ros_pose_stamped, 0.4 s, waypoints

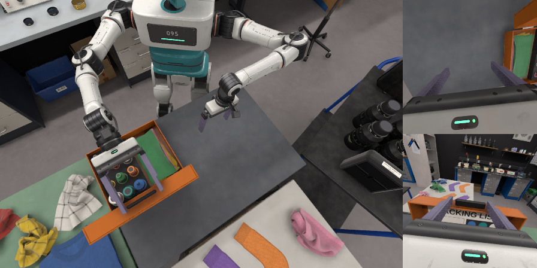R 814 2 1220, 77 58 -26, 61 -80 0, 104. L 452 210 1012, 9 -11 -99, 60 -79 14, 128. Base. Camera 863 147 1849, -39 1 -92, -8 100 5
right_pose: {position: {x: 0.8137, y: 0.0020, z: 1.2199}, orientation: {x: -0.753, y: -0.253, z: -0.576, w: 0.195}}
right_gripper: {position: 0.1040}
left_pose: {position: {x: 0.4518, y: 0.2098, z: 1.0117}, orientation: {x: 0.946, y: 0.317, z: 0.025, w: 0.067}}
left_gripper: {position: 0.1278}
base: {forward: 0.0000, left: 0.0000, turn_left: 0.000}

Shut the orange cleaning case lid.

right_pose: {position: {x: 0.8149, y: 0.0008, z: 1.2210}, orientation: {x: -0.753, y: -0.252, z: -0.576, w: 0.195}}
